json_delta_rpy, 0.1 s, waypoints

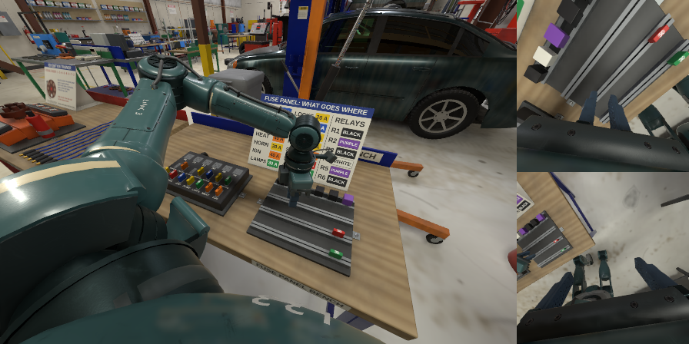R 393 -200 440, 0 0 -100, 0 -100 0, 110. L 403 218 101, 0 1 -100, -70 -71 -1, 22. Base. Head 43 40. Camera 92 58 485, 56 52 -64, 68 -73 0

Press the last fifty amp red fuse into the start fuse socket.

{"right": {"position": {"x": -0.3, "y": 0.0, "z": -0.3}}, "left": {"position": {"x": 14.6, "y": -53.3, "z": 0.1}, "rotation": {"roll": -0.8, "pitch": -0.1, "yaw": -7.6}}, "base": {"forward": -0.5, "left": -0.3, "turn_left": 0.0}, "head": {"pan": -0.1, "tilt": -0.1}}
